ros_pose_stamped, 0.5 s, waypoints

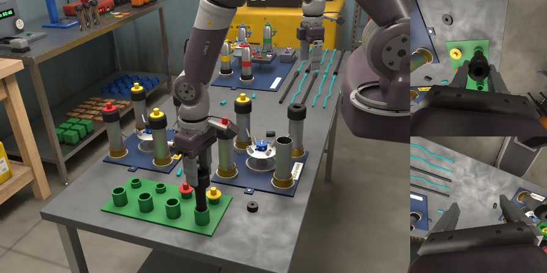R 287 -375 231, 0 0 -100, -49 87 0, 92. L 435 244 150, 0 0 -100, 23 97 0, 43. Base. Camera 99 947 681, 36 -80 -48, -92 -38 -6
right_pose: {position: {x: 0.2868, y: -0.3747, z: 0.2313}, orientation: {x: 0.255, y: -0.967, z: 0.001, w: 0.000}}
right_gripper: {position: 0.0916}
left_pose: {position: {x: 0.4349, y: 0.2438, z: 0.1499}, orientation: {x: -0.115, y: -0.993, z: -0.001, w: 0.001}}
left_gripper: {position: 0.0430}
base: {forward: 0.0000, left: 0.0000, turn_left: 0.000}

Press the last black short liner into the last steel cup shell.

right_pose: {position: {x: 0.2868, y: -0.3746, z: 0.2314}, orientation: {x: 0.255, y: -0.967, z: 0.002, w: 0.000}}
left_pose: {position: {x: 0.4211, y: 0.2250, z: 0.2482}, orientation: {x: -0.115, y: -0.993, z: -0.003, w: 0.000}}
left_gripper: {position: 0.0415}
